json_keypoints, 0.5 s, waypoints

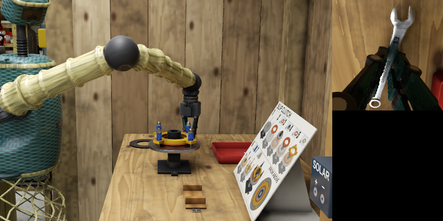R 743 115 57, 0 0 -100, 98 -18 0, 13. Base. Camera 881 -1688 512, -13 97 -19, 99 14 1
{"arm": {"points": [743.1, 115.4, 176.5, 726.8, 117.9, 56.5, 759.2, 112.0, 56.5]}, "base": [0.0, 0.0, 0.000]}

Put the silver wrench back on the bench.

{"arm": {"points": [743.5, 121.8, 136.3, 717.7, 122.8, 16.2, 770.0, 121.4, 16.4]}, "base": [0.1, 0.0, 0.000]}
